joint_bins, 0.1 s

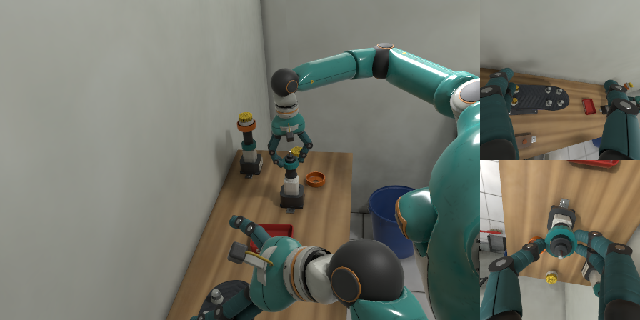R joints 83 71 -59 100 -88 94 -154, 491 -276 954, -1 -1 -100, 93 37 -1, 40, tips 0 -28 145, 12 28 146, -12 29 147. L joints 5 80 53 134 87 -72 145, 416 348 1189, 83 -27 -48, -3 -90 43, 126, tips 0 75 145, 12 -74 147, -12 -74 147. Torso joints 457. Base. Camera 198 722 1650, 34 -76 -55, -93 -34 -11

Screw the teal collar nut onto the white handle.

127 128 128 128 127 127 126 50 128 128 128 128 128 128 128 128 128 128 128 128 128 128 128 128 255 128 128 128 128 128 128 128 128 128 128 128 128 128
